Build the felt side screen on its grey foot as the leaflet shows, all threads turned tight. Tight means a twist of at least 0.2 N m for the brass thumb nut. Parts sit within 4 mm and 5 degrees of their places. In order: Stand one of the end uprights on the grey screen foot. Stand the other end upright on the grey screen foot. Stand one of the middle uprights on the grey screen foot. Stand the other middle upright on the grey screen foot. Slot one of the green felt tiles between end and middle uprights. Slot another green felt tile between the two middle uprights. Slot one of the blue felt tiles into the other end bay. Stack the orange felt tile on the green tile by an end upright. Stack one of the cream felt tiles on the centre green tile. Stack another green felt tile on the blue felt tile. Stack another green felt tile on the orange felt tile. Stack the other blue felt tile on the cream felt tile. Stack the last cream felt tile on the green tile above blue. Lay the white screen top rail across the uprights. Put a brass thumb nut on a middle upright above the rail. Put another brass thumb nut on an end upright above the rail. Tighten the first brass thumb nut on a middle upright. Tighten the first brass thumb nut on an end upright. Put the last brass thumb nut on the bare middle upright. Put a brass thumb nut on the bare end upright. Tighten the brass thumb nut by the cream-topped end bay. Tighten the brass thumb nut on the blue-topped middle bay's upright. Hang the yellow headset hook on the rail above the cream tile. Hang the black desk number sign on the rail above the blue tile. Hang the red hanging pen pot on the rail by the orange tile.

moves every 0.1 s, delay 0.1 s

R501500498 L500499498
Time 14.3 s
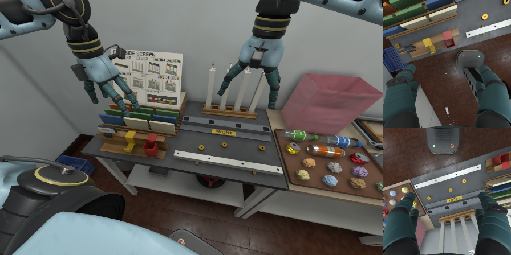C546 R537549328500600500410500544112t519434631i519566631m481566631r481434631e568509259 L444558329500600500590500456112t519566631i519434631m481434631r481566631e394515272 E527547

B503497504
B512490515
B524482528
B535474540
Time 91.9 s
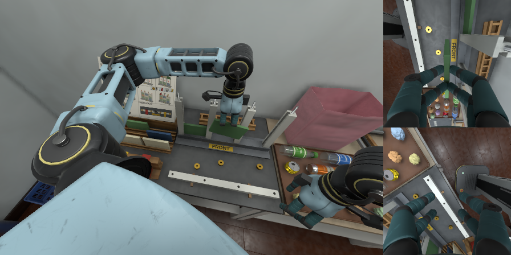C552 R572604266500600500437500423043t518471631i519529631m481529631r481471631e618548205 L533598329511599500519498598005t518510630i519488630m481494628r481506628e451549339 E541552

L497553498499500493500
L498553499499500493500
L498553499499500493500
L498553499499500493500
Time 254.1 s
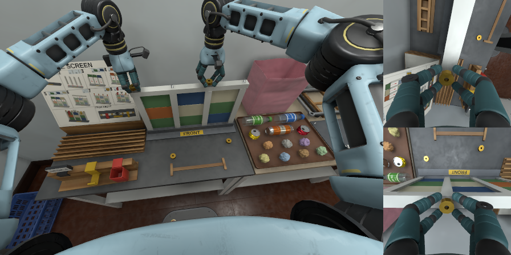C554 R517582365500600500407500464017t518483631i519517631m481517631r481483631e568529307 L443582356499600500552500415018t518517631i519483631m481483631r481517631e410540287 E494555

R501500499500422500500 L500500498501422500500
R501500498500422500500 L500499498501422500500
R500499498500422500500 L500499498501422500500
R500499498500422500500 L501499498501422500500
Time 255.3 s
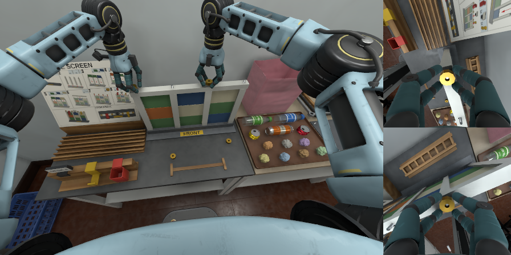C554 R517582365500600500600500490017t518483631i519517631m481517631r481483631e568534308 L443582355500600500491500600018t518517631i519483631m481483631r481517631e410540287 E494555

R501500498500422500500 L501499499500422500500
R501500498500422500500 L501499499500422499500
R500499498500423500500 L501499498501422500500
R500499498500423500500 L500499498501422500500
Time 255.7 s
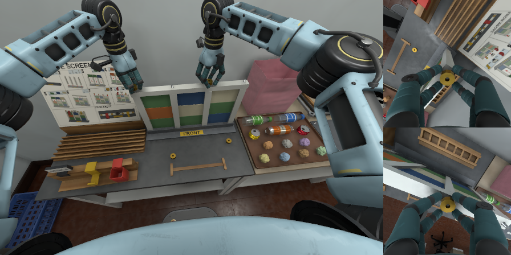C554 R517582365500600500570500571017t518483631i519517631m481517631r481483631e569534308 L443582356500600500417500556018t518517631i519483631m481483631r481517631e410539287 E494555

R500499499500422500500 L500500498500422500500
R501500499500422500500 L500500499500422499500
R501500499499422500500 L501500499500421499500
R501500499500436500500t500505500i500495500m500495500r500505500 L501499499500435500500t500495500i500505500m500506500r500495500
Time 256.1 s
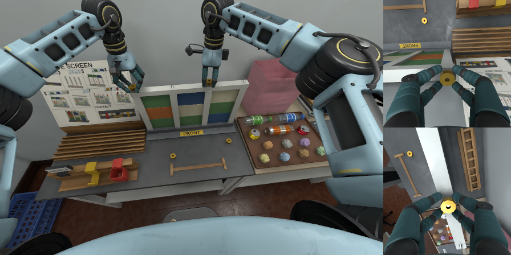C554 R517582365500600500489500599017t518483631i519517631m481517631r481483631e569535308 L443582356500600500405500470018t518517631i519483631m481483631r481517631e410539287 E494555

R500499498500459500500 L500499498500459500500
R500499498t500505500m500495500r500505500 L500499498t500495500i500505500
Rt500505500i500495500m500494500r500505500 Lt500495500i500505500m500506500r500495500
Rt500505500i500495500m500497500r500505500 Lt500495500i500505500m500506500r500495500
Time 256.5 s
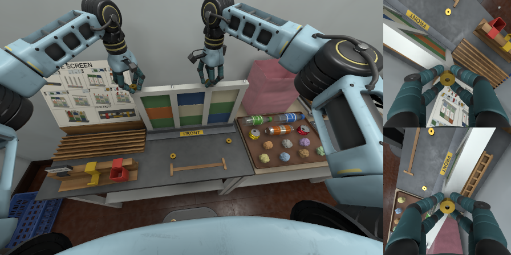C554 R517582365500600500446500584008t518488631i519512631m481513631r481488631e569536308 L443582355500600500428500430008t518512631i519488631m481488631r481513631e410539287 E494555

Rt500505500i500495500m500500499r500505500 Lt500495500i500505500m500506500r500499500
Rt500506500i500495500r500501500 Lt500499500i500501500m500502500r500499500
Rt500503500i500499500m500497499r500502499 Lt500496498i500507497m500507496r500493497
Rt500504498i500494497m500490497r500508497 Lt500493496i500512494m500513493r500486494
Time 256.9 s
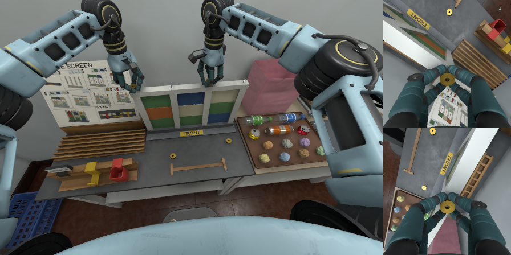C554 R517582365500600500445500584000t519494632i519509632m481513631r481490632e569536308 L443582355500600500429500430002t518509632i519491632m481491632r481512632e410539287 E494555

Rt500506496i500489494m500485495r500513494 Li500511494
R501499498500513500500r500513494 L500499498500513500500t500493497i500509496
R501499498500537500500 L500498498500536500500i500507497m500510496r500492497
R501499498500559500500t500506497i500489495m500490495r500511495 L500498498500558500500i500508496r500491496
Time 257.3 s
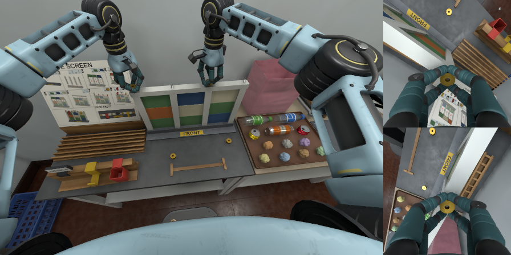C554 R517582365500600500452500588000t519495630i519507630m481507630r481493630e569536308 L443582355500600500424500435000t519507630i519494630m481494630r481507630e410539287 E494555

R500499498500571500500t500508496i500488494m500488494r500512494e495494500 L501498498500571500500i500510496m500510495
R500498498500576500500i500486493m500487493r500514493 L501499498500576500500t500493497i500511495m500512494r500489495
R501498498501577500500t500509496m500486493 L501499498500578500500t499492496i500513493m500512493r500488494
R501498498501578500500 L500498498500579500500i500514493m500512494r500488494
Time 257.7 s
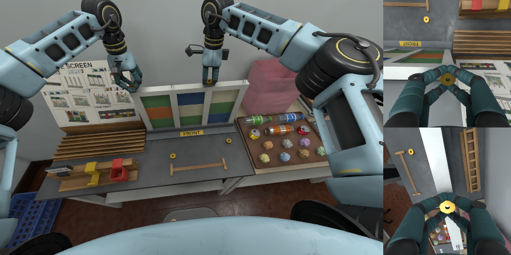C554 R517582365500600499528500596000t519495630i519506630m481507630r481494630e569534308 L443582355500600500400500508000t519506630i519494630m481497629r481506629e410540287 E494555

R501498498500578500500i500486493 L500498498500579500500r500488494
R501498498500578500500 L500498498500578500500t499493497
R500498498500578500500 L500498498500578500500
R500498498501578500500 L500498498500578500500
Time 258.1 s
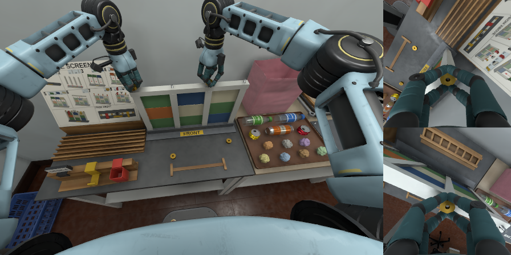C554 R517582365500600500592500539000t519495630i519506630m481506630r481494630e569533307 L443582355500600500444500583000t519505629i519496629m481498629r481505629e410540287 E494555

R500498498501578500500 L501498498501578500500
R501498497500578500500 L501498498501579500500
R501498497500578500500 L501498497500579500500
R501498497500578500500 L500498497500579500500
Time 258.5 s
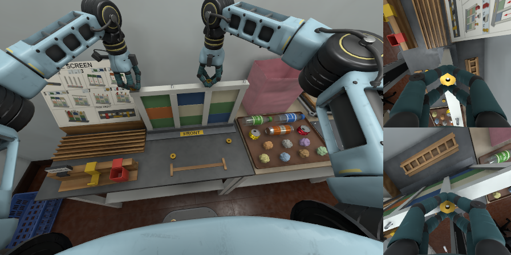C554 R517582365500600500588500453000t519495630i519506630m481506630r481494630e569533307 L443582355500600500530500595000t519504629i519496629m481498629r481505629e410540287 E494555

R501498498500578500500 L500498498500578500500
R500498498500578500500e494494499 L500498498500578500500
R500498498500578500500 L501498498500578500500
R500498498500578500500 L501498498500578500500
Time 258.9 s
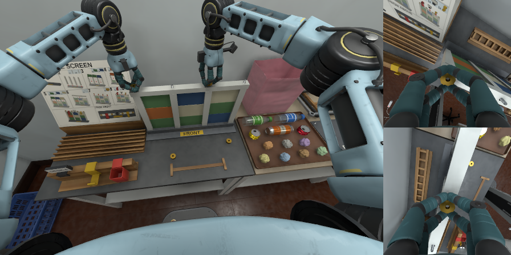C554 R517582364500600500518500402000t519495630i519506630m481506630r481494630e569531307 L443582355500600500593500536000t519504629i519496629m481498629r481505629e410540287 E494555

R501498498500578500500 L501498498500578500500
R501498497500578500500 L501498498500579500500
R500498498500578500500 L501498497500579500500
R500498498500578500500 L501498497500578500500
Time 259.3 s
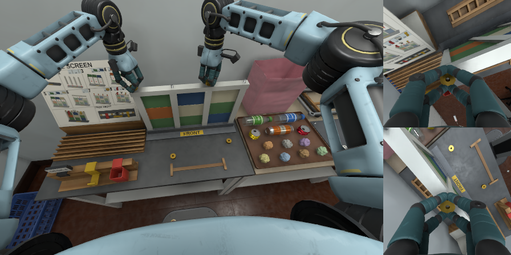C554 R517582364500600500435500424000t519495630i519506630m481504629r481496630e568529306 L443582355500600500587500450000t519504629i519496629m481498629r481505629e410541287 E494555

R500498498500578500500 L500498498500578500500
R500498497501578500500 L500498498500578500500
R500498497501578500500 L500498498500578500500
R501498498501564500500 L501498498500565500500
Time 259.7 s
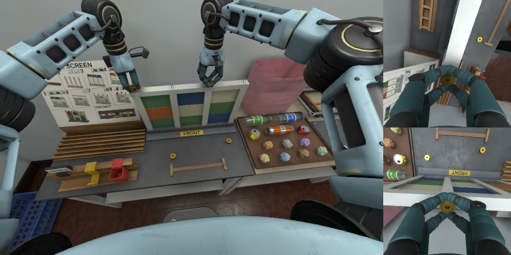C554 R517582364501600500400501503000t519495630i519506630m481504629r481496630e568528306 L443582355500600500515500401000t519504629i519496629m481498629r481505629e410541287 E494555

R501497498500541501500 L501498498500541500500
L500498498500520500500
Lt499495497i500510495m500509495r500490495
Lt499496499i500508497m500507497r500492497
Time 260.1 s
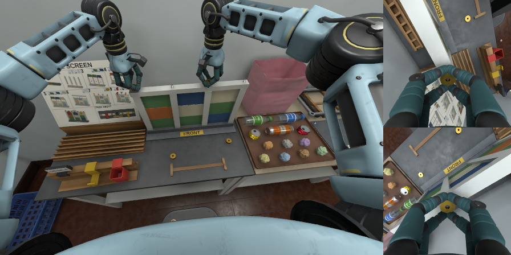C554 R517582364500600500412500547000t519495630i519506630m481504629r481496630e568527306 L443582355500600500469500405000t519504629i519496629m481498629r481505629e410541287 E494555

hold
Lt499496499r500492497
Rt499504498i500491496m500494497r500507496 Lt499500499i500504498m500502498r500496498
Rt499495500i500502499m500505500r500496500 L501498498t499507500i500495500m500493500r500504500
Rt499489501i500509501m500512502r500489501 Lt499511501i500489501m500487501r500510501
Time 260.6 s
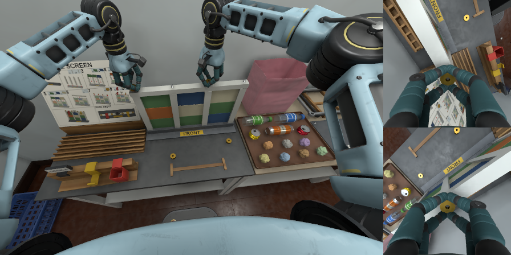C554 R517582364500600500412500547000t519495630i519506630m481504629r481495630e568527306 L443582355500600500468500405000t519505630i519495630m481497630r481506630e410541287 E494555

Ri500511501m500513502r500488501 Lt499511501i500488501m500486501r500511501
Rt500491501i500511501m500512502r500488501 Lt499509501i500489501m500487501r500511501
Rt500496500i500506500r500494501 Lt500504501i500495501m500494501r500506501
Rt500499500i500502500m500502500r500498500 Lt500501500i500499500m500499500r500501500
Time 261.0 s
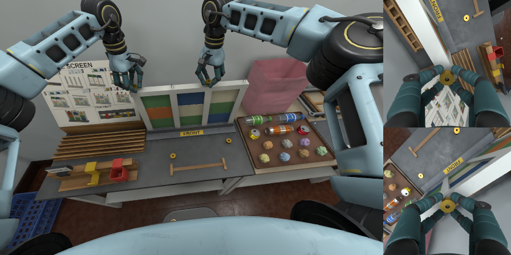C554 R517581365500600500412500548017t518483631i519517631m481517631r481483631e567527307 L443582356500600500468500405018t518517631i519483631m481483631r481517631e410541287 E494555

R500500499500496499500i500499500m500499500r500501500 L500500499500496500500t500499500m500501500
R500500499500475500500 L500500498500475500500e502496501
R501500498500452500500 L500499498500451500500
R501500498500434500500 L500499498500433500500
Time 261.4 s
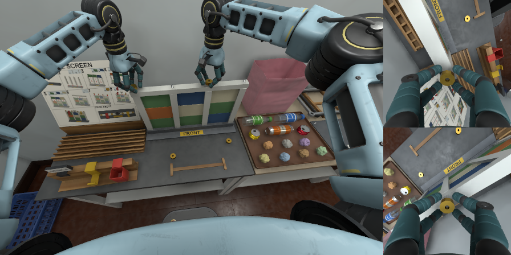C554 R517582365500600500406500534018t518483631i519517631m481517631r481483631e567528307 L443582355500600500482500402018t518517631i519483631m481483631r481517631e410540287 E494555

R501499498501426500500 L500499499500425500500
R501500499500423500500 L501499499501423500500
R500500498500423500500e497502501 L500499499501422500500
R500500498500422500500 L500499498501422500500
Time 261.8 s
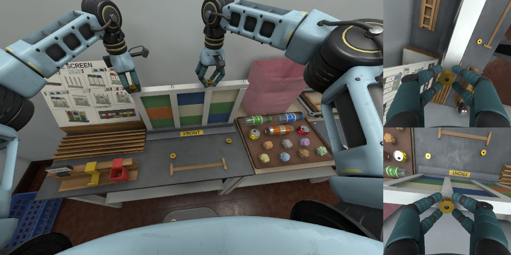C554 R517582365500600500411500454017t518483631i519517631m481517631r481483631e568530307 L443582356500600500561500421017t518517631i519483631m481483631r481517631e410540287 E494555

R500499498500422500500 L500500498500422500500
R500499498500422500500 L500500498500422500500
R500499499500422500500 L501500498500422500500
R501499499500422500500 L501499499501422500500
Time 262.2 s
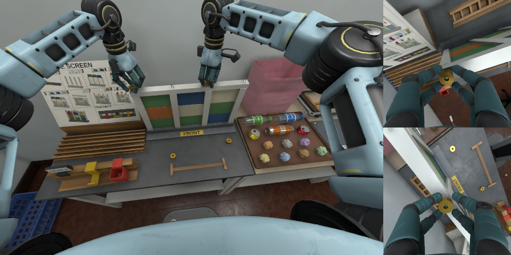C554 R517582365500600500480500402017t518483631i519517631m481517631r481483631e568530307 L443582356500600500600500498017t518517631i519483631m481483631r481517631e410540287 E494555

R501500499500423500500 L501499499501422500500
R501500498500423500500 L500499498501422500500
R500500498501423500500 L500499498500421500500
R500499498500422501500 L500500498500421500500
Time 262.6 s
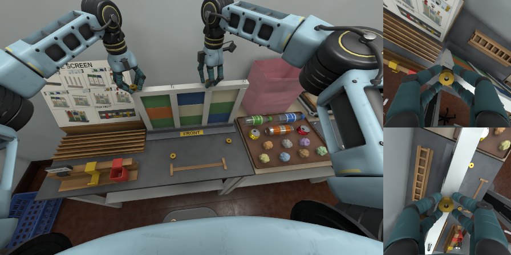C554 R517582365500600500563499423017t518483631i519517631m481517631r481483631e568532308 L443582355500600500564500577017t518517631i519483631m481483631r481517631e410540287 E494555

R500499498500422500500 L500500499500422500500
R501499499500422500500 L501500499500422500500
R501500499500422500500 L501499499500422500500
R501500499500422500500 L501499498500422500500
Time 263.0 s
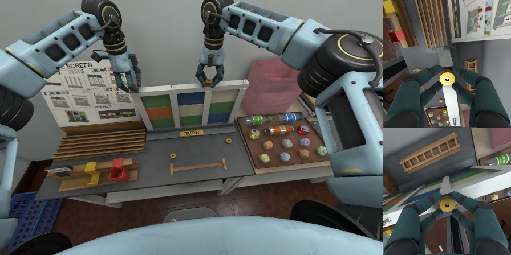C554 R517582365500600500600500501017t518483631i519517631m481517631r481483631e568534308 L443582356500600500480500598017t518517631i519483631m481483631r481517631e410540287 E494555

R501500498500422500500 L500499498501422500500
R500499498500422500500 L500499498501422500500e501496500
R500499498500422500500 L500499498500421500500
R500499498500423500500 L500499498500421500500
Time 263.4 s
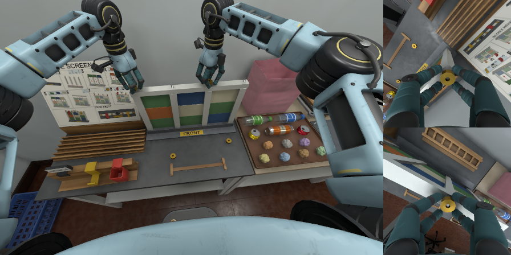C554 R517582365501600500562500578017t518483631i519517631m481517631r481483631e569535308 L443582355499600501411499546017t518517631i519483631m481483631r481517631e410539287 E494555

R501500499500423500500 L500500499500422500500
R501500499499422500500e497501500 L500500499500422500500
R501500499499426500500t500505500i500495500m500495500r500504500 L500500499501426500500t500495500i500505500m500504500r500495500
R500499499500447500500 L500499498501446500500
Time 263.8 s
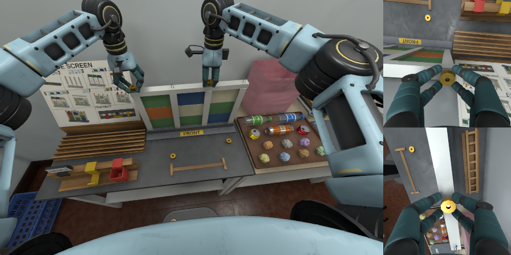C554 R517582365500600500479500598017t518483631i519517631m481517631r481483631e569535308 L443582356499600500409499459017t518517631i519483631m481483631r481517631e410539287 E494555

R500499498500471500500t500505500m500495500r500504500 L500499498t500495500i500505500m500504500
Rt500505500i500495500r500504500 Lt500495500i500505500m500504500r500495500
Rt500505500i500495500m500501500r500504500 Lt500495500i500505500m500504500r500495500
Rt500505500i500495500r500504500 Lt500495500i500505500m500504500r500495500
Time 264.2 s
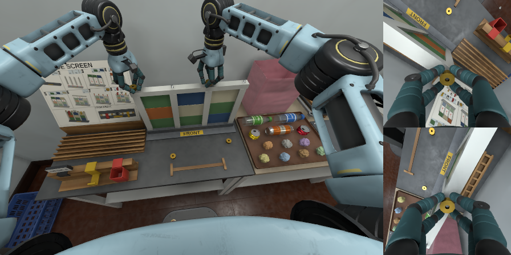C554 R517582365500600500446500584005t518490631i519511631m481512631r481488631e569536308 L443582355499600500429500430005t518510631i519489631m481488631r481512631e410539287 E494555

Rt500501500i500495500r500504500 Li500501500m500504500r500501500
Rt500502499i500497499m500496499r500502499 Lt500498499i500504498m500504499r500495498
Rt500505497i500492496m500489496r500508496 Lt500494497i500510495m500510496r500489495
Rt500509495i500486492m500483493r500514493 Lt500491495i500516492m500515493r500482492
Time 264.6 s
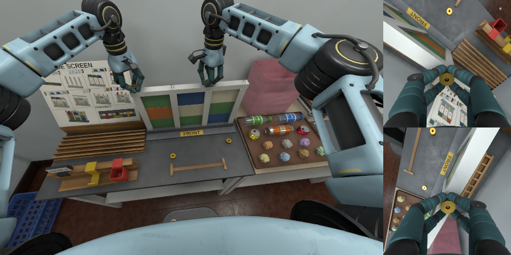C554 R517582365500600500446500584000t518492631i519508631m481513631r481490631e569536308 L443582356499600500429500430001t518508631i519491631m481490631r481511631e410539287 E494555

R500500499500504500500t500508496i500488494m500485494r500513494 L501499498500504500500t500491495m500516492r500483492
R501499498500524500500t500505498i500491496m500489496r500510496 L501499498500524500500t500493497i500509496m500509495r500491496
R501499498500548500500t500505498 L501499498500548500500m500508496r500494497
R501499498501566500500 L500499498500566500500m500509496r500493497
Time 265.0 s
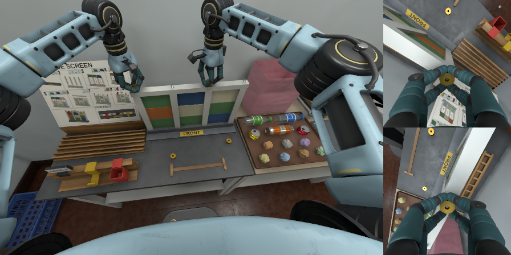C554 R517582365500600500458500591000t518494630i519506630m481511631r481491630e569535308 L443582355499600500420500440000t519506630i519494630m481493630r481506630e410539286 E494555

R500499498501574500500t500506497i500490495m500488494r500511495 L500499498499575500500i500510495r500491496
R500499498501577500500t500507497i500489494m500486494r500512494 L500499498499577500500t500492497i500512495m500511495r500489495
R501499498500578501500t500508496i500487493m500485493r500513493 L501499499500578500500t500491496i500514494m500512494r500487494
R501498498500578501500r500511494 L501498499500578500500i500514493m500513494
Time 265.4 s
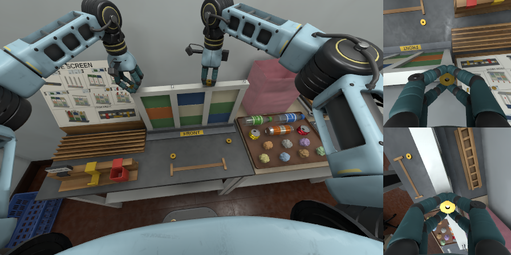C554 R517582365501600500539500592000t519494630i519506630m481508630r481494629e569535308 L443582355500600500402500519000t519506630i519494630m481493630r481506630e410539287 E494555

R501498498500578500500r500511494e497496499 L501498498500579500500i500515493r500488494
R501498498500578500500t500508496 L501498498500579500500t499491496
R501498498500578500500 L500498498500579500500
R500498498500578500500 L500498498501578500500
